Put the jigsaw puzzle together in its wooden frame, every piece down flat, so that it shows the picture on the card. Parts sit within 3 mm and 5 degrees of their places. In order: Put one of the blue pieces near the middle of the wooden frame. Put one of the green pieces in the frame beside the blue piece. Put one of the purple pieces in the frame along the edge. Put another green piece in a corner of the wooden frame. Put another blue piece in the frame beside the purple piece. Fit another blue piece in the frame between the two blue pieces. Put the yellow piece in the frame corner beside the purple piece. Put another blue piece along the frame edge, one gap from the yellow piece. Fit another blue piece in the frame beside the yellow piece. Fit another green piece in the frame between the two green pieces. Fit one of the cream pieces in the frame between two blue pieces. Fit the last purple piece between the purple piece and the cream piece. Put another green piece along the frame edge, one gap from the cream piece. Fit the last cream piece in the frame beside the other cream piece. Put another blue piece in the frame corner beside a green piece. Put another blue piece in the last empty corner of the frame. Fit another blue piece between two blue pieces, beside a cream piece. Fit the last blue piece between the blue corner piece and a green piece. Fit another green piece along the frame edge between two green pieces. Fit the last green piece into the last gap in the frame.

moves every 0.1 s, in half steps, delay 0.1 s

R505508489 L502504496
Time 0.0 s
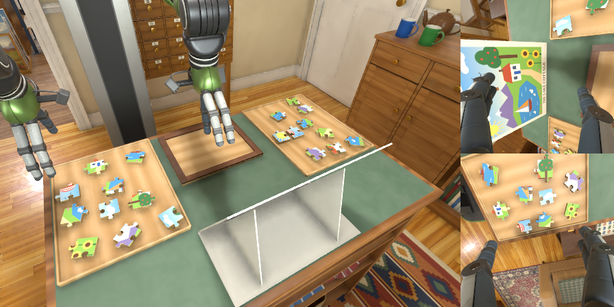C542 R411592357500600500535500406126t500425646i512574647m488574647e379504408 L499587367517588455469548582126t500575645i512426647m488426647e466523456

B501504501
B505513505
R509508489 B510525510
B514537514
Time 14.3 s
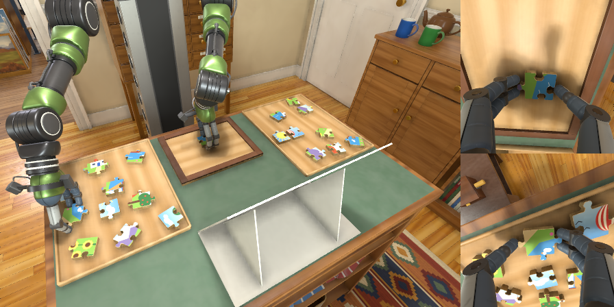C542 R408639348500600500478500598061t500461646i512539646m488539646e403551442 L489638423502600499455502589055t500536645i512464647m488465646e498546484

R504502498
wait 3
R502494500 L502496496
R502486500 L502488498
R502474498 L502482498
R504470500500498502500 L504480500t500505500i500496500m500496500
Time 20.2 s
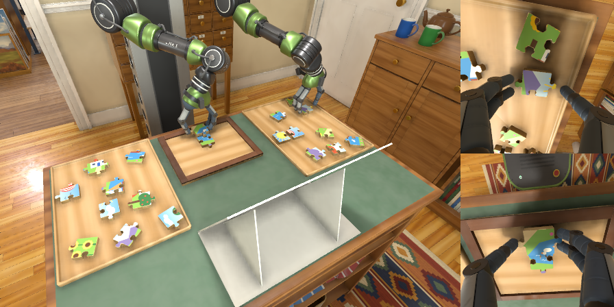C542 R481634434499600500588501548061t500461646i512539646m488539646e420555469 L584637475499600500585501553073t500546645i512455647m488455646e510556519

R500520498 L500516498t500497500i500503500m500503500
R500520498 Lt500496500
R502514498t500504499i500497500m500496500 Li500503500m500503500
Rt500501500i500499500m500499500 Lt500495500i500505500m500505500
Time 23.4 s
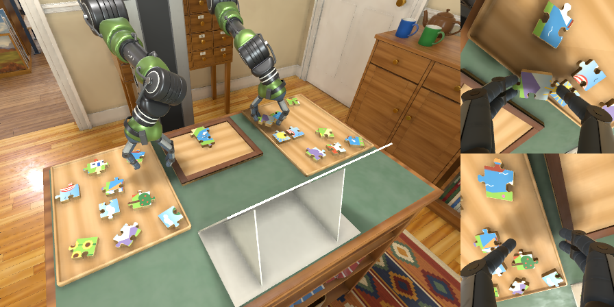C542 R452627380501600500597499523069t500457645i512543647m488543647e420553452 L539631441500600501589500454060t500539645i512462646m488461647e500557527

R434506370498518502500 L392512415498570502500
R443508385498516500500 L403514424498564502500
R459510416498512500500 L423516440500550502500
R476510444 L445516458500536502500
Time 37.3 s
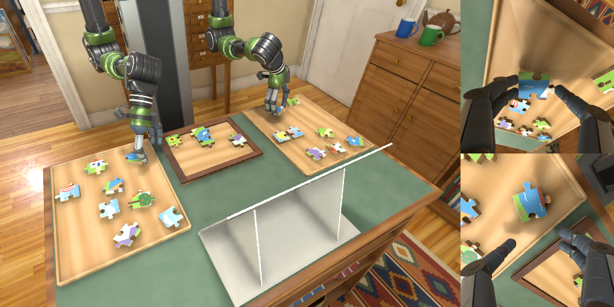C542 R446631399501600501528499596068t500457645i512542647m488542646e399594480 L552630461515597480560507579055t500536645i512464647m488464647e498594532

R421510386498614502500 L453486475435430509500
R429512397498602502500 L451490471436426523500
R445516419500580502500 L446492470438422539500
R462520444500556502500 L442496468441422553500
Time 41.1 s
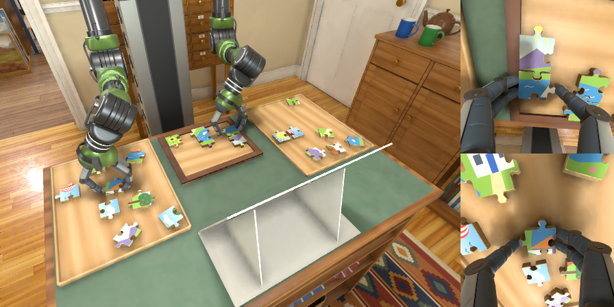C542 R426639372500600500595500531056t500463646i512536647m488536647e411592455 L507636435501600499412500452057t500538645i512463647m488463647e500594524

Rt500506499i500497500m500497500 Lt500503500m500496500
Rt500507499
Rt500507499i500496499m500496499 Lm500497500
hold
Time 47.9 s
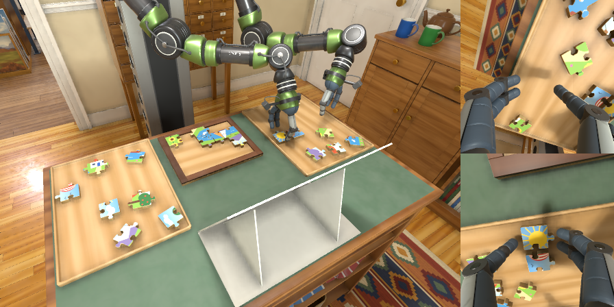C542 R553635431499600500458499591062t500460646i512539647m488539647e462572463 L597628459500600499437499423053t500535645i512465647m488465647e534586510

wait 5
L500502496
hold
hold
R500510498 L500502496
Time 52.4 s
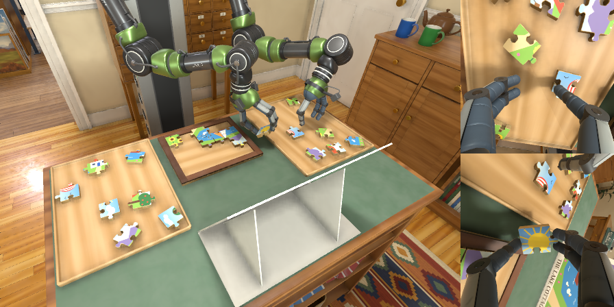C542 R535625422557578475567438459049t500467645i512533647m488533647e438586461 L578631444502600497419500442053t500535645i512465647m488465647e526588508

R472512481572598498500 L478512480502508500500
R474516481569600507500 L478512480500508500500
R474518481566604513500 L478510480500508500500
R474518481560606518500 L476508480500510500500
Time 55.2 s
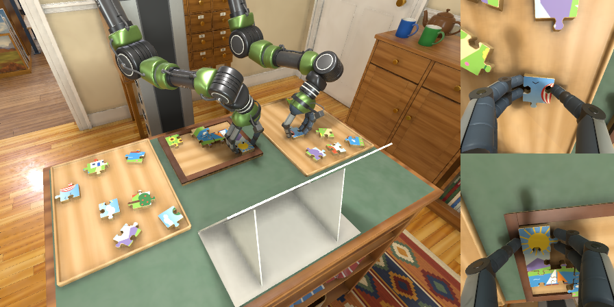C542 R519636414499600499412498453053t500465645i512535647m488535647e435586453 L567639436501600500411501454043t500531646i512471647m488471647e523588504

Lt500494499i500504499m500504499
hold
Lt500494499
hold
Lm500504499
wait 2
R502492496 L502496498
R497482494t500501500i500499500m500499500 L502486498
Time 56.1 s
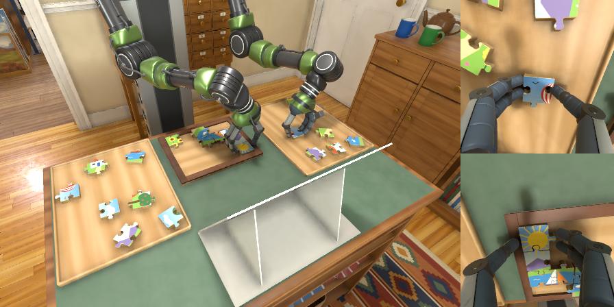C542 R519636414499600499412498453059t500462645i512538647m488538647e435586453 L567639436501600500411501454041t500530645i512471646m488471646e523588504

R478478482t500504499i500497499m500497499 L502474496
R452484465t500501500i500499500m500499500 L497468494
R415492441500502498500 L480472486
R389496421 L457480476
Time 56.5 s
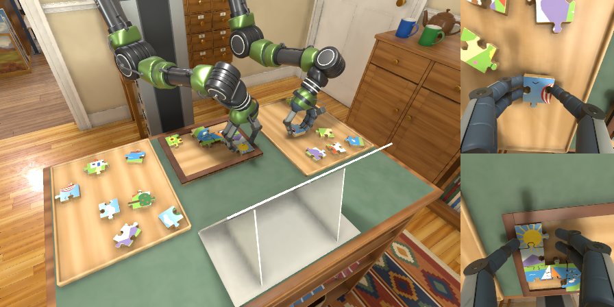C542 R514632410499600499412498453055t500464645i512536647m488536647e431587453 L567634436501600500411501454041t500530645i512471646m488471646e523588503

R372500413 L427488462
R368500410 L406492450
R367502408500502500500 L393494441500498502500
R367504408 L389498440
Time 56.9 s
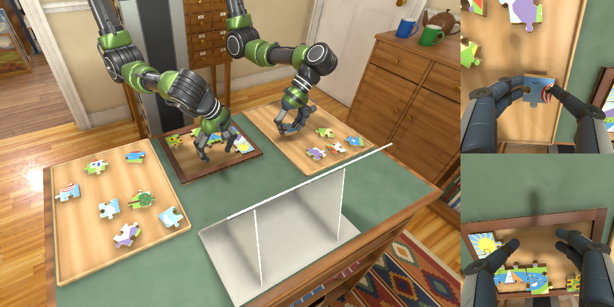C542 R492631395500600499412500453057t500463645i512537647m488537647e421589451 L554631429501600501411501454041t500530645i512471646m488471646e518589503

R369506408 L389500440
R369508408498502500500 L387502440500498500500
R369510408 L387504440
R370510410 L387506440
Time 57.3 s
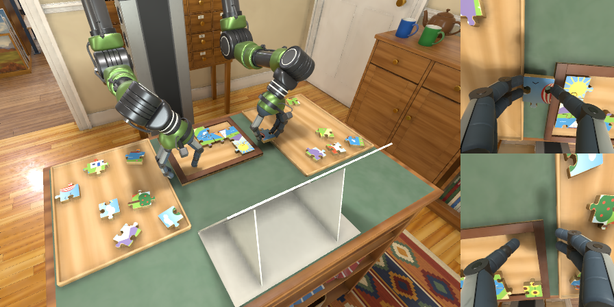C542 R468631379501600498411500455057t500463645i512537647m488537647e415589446 L533630419501600501412501453041t500530645i512471646m488471646e512589501

R370510410498502502500 L389508440498498502500
R371512409 L391510439
R378512415 L397512445498498502500
R391512425 L408514450
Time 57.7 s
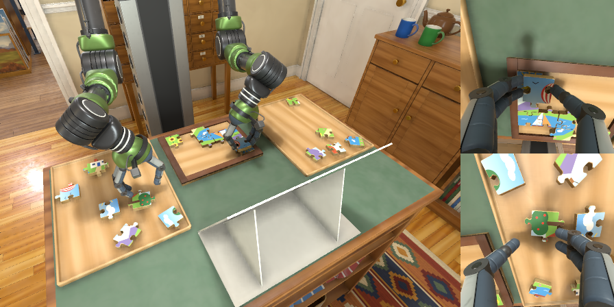C542 R447633365501600498411500455057t500463645i512537647m488537647e411587440 L515631409500600501412501452041t500530645i512471646m488471646e508589497

R420516444502500502500 L427516462
R450518463504502504500 L451514471
R478514480 L474512485
hold
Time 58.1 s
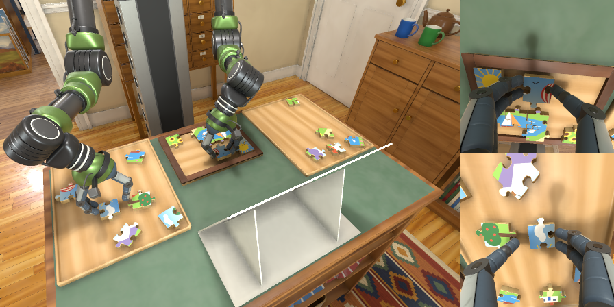C542 R430635354501600499410500456057t500463645i512537647m488537647e407582430 L500633402500600501412500452041t500530645i512471646m488471646e504587493

L500504498500498500500
hold
hold
R504508500 L504510500
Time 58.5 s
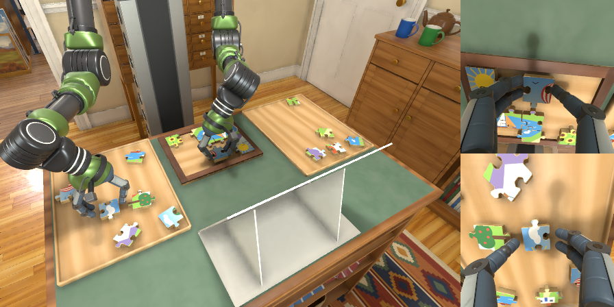C542 R430635353500600499410500456057t500463645i512537647m488537647e407582430 L499634401500600501413501451041t500530645i512471646m488471646e504587493

R504512500 L506516499498500502500
R504518500 L506520499
R504518500500500502500t500503500i500496500m500496500 L504522500
R504516500i500497500m500497500 L502520500
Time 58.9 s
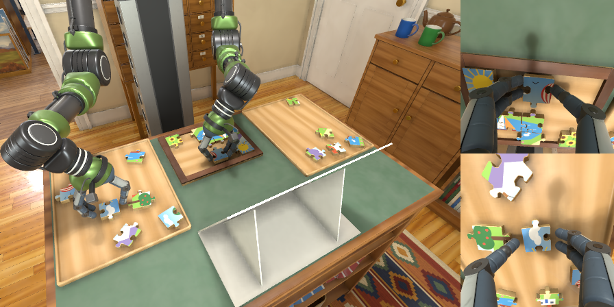C542 R430637354500600499410500456057t500463645i512537647m488537647e407582430 L500636401499600500413499451041t500530645i512471646m488471646e504587493

R502514498t500503500i500497500m500497500 L502516500t500496499m500503499
Rt500505500i500494500m500495500 Lt500499500i500501500m500501500
Rt500505500m500495500 Lt500501500i500499500m500499500
Rt500505500i500494500m500494500 Lt500502500i500498500m500498500
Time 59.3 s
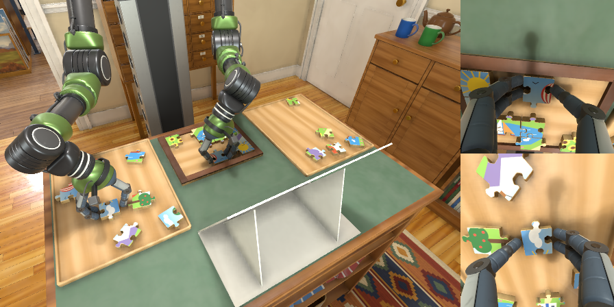C542 R430639354499600500410499456048t500467645i512532647m488532647e407582430 L500638401499600500413499451042t500530645i512471647m488471646e504587494

Rt500501500i500499500m500494500 Lt500503500i500497500m500497500
Rt500502499i500497499m500498499
Rt500506499i500495499m500496499 Lt500502500i500498500
Rm500497499
Rt500507499
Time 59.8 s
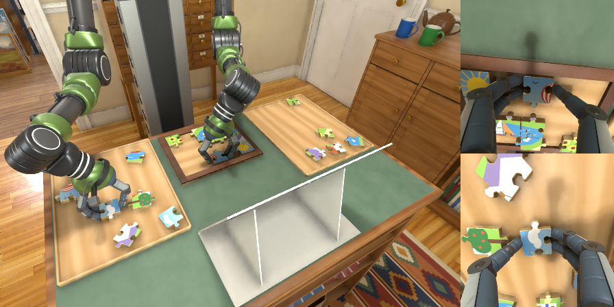C542 R430639354499600499410499456044t500469645i512530647m488530647e407582430 L500638402499600500413499451048t500533645i512468647m488468646e504587494

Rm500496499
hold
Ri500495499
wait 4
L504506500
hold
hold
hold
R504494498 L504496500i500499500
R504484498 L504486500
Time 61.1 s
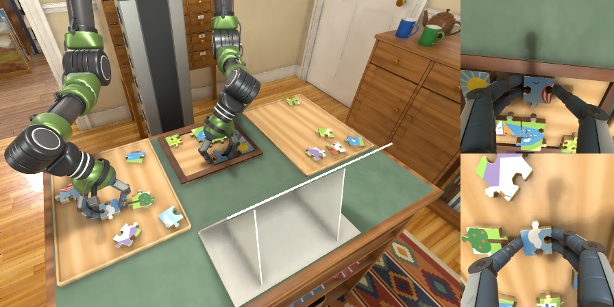C542 R430639354499600499410499456043t500469645i512530647m488530647e407582430 L500638402499600500413500451049t500534645i512468646m488468646e504587494

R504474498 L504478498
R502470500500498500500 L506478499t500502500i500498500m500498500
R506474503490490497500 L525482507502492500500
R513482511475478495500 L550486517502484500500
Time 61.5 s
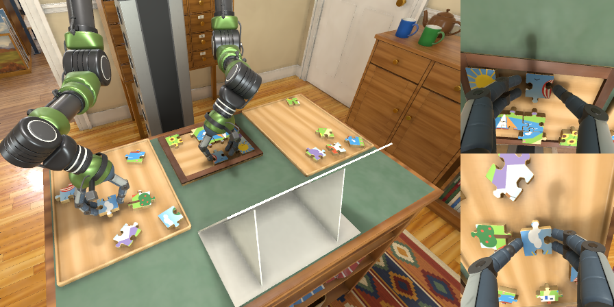C542 R430634353499600499410499455043t500469645i512530647m488530647e407582430 L501634402499600500413499451050t500534645i512467646m488467646e504587494

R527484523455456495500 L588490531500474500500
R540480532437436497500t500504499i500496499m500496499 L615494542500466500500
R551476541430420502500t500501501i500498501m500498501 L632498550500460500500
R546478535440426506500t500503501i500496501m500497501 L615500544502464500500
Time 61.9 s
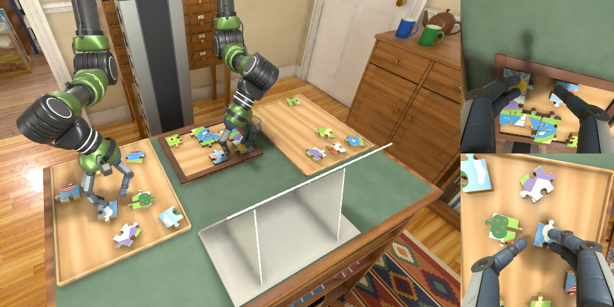C542 R436629358509594466431481430031t500476644i512524646m488524646e407590447 L519631409499600500425499434052t500535645i512466646m488466646e508589500

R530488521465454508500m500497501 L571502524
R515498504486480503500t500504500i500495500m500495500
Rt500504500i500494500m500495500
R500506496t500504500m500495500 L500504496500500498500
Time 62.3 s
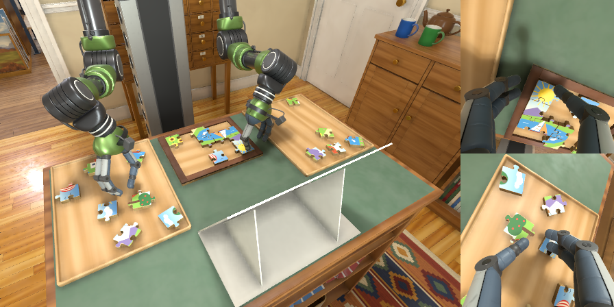C542 R440627361514587454448467422025t500479645i512520647m488521647e407592453 L528631412499600501431500427052t500535645i512466646m488466646e510590502

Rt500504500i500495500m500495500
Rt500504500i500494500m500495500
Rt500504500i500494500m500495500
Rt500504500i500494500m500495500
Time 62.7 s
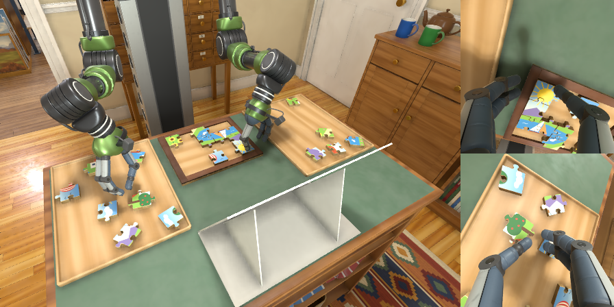C542 R440627361515587454448467421014t500484645i512514647m488515647e407592453 L528631412500600500431500427052t500535645i512466646m488466646e510590502

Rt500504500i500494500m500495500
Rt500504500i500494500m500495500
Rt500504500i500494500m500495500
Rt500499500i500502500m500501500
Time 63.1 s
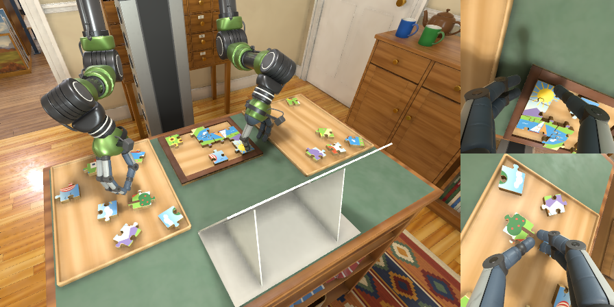C542 R440627361514588454448467421002t500489645i512506647m488509647e407592453 L528631412500600500431500427052t500535645i512466646m488466646e510590502

Rt500490501i500514500m500511500
Rt500481500i500519499m500520500
Rt500475500i500523500m500523500
Rt500480500i500522500m500521500
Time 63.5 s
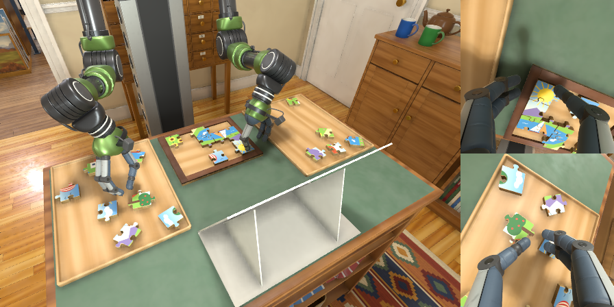C542 R440627361514588454448467421026t500477646i512519647m488521647e407592453 L528631412500600500431500427052t500535645i512466646m488466646e510590502

hold
hold
hold
hold
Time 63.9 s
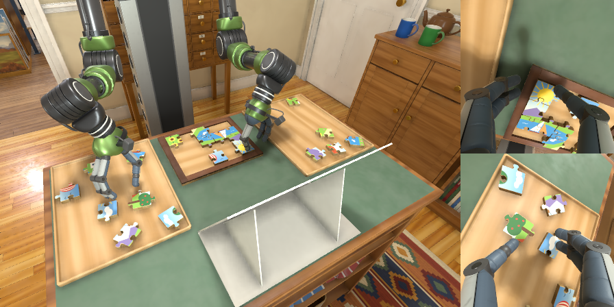C542 R440627361514588454448467421060t500461646i512537647m488538647e407592453 L528631412500600500431500427052t500535645i512466646m488466646e510590502

hold
R498502496502506498500t500502500i500499500m500499500 L523498508500494500500
R493502493508514495500t500505499i500496499m500496499 L550494517500484500500
R489506487517524492500t500502500i500498500m500498500 L586494531500474500500
R486510481525532491500i500499500 L611498540500466500500
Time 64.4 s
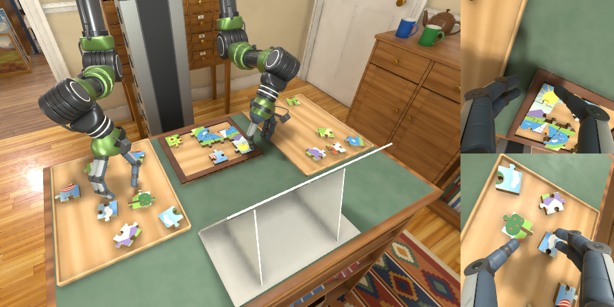C542 R439627360513589457441472424055t500464645i512535646m488536646e407591452 L535630415500600500437500422052t500535645i512466646m488466646e511590503

R482514480531538493500t500499500i500501500 L626504547500462500500
R480514478534540494500 L630508548502460500500
R480514478534542498500 L630510548502460500500
R482514478532542501500 L630512548502460498500
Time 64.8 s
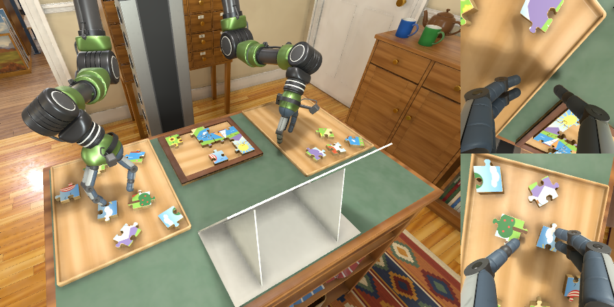C542 R435629357508596473423489437056t500463645i512536646m488536647e407589443 L558630424499600500458500409052t500535645i512466646m488466646e516590506

R482516478532542503500 L630514548500460498500
R482516480532540503500 L628516549500460498500
R482518482528536503500 L620516545500462498500
R486520483525532503500 L609518541502466498500
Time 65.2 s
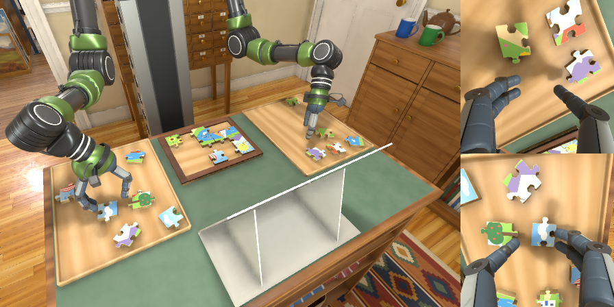C542 R432631354503599489411497455056t500463645i512536646m488536647e407586437 L578632432499600500479500402052t500535645i512466646m488466646e521589506

R489522487517524504500 L584520531502474498500
R493520491510516503500 L559520522502482498500
R497514494 L531516511500490498500
R500508496502502502500
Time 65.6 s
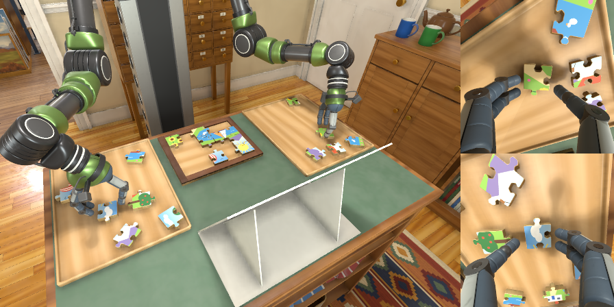C542 R429635353500600499405500467056t500463645i512536646m488536647e406583432 L592635437500600501494501400052t500535645i512466646m488466646e527587506

L504506500
hold
hold
R502510496
R502514496
